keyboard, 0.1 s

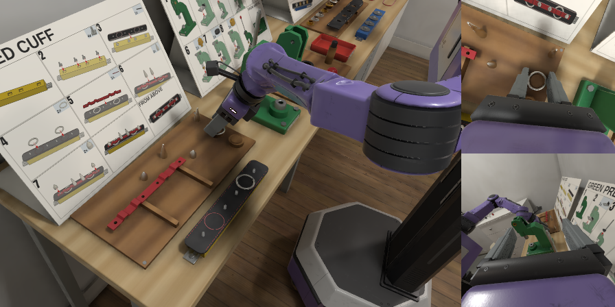R 154 299 964, -43 7 -90, -87 22 44, 94. L 17 539 626, -45 87 17, 35 0 94, 38. Camera 574, 7 71 70, 100 -10 0

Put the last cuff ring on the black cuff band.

L> r6 s1 x10
